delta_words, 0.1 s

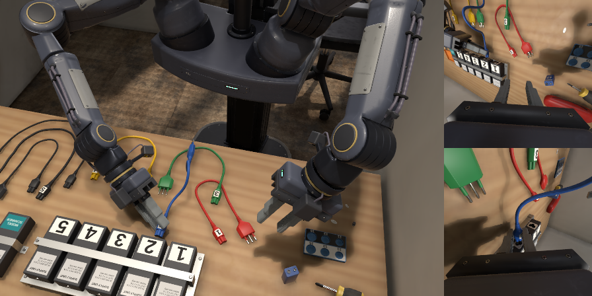R -135 703 351, 60 56 -57, 60 -79 -14, 18. L 94 584 298, -49 87 -10, 86 46 -21, 34. Camera 739, 0 78 63, 100 0 0

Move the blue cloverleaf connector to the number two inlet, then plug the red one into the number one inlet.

R left 3 up 1 near 5 ccw 1 close 18 L right 0 tipaway 0
